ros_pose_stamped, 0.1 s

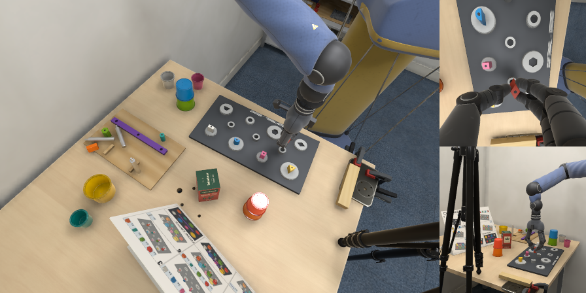R 455 -392 107, -6 3 -100, -92 40 7, 7, tips 0 -15 175, 15 14 177, -15 15 177. Base. Camera 930 -578 783, -49 -4 -87, -20 98 7
pose: {position: {x: 0.4547, y: -0.3916, z: 0.1071}, orientation: {x: 0.549, y: -0.835, z: -0.029, w: 0.016}}
gripper: {position: 0.0068}
thumb: {thumb_x: 0.0000, thumb_y: -0.0148, thumb_z: 0.1752}
index: {index_x: 0.0152, index_y: 0.0140, index_z: 0.1770}
middle: {middle_x: -0.0152, middle_y: 0.0150, middle_z: 0.1772}
base: {forward: 0.0000, left: 0.0000, turn_left: 0.000}

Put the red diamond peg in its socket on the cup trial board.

pose: {position: {x: 0.4301, y: -0.3411, z: 0.0998}, orientation: {x: 0.581, y: -0.813, z: -0.033, w: 0.015}}
gripper: {position: 0.0000}
thumb: {thumb_x: 0.0000, thumb_y: -0.0077, thumb_z: 0.1722}
index: {index_x: 0.0152, index_y: 0.0085, index_z: 0.1749}
middle: {middle_x: -0.0152, middle_y: 0.0086, middle_z: 0.1750}
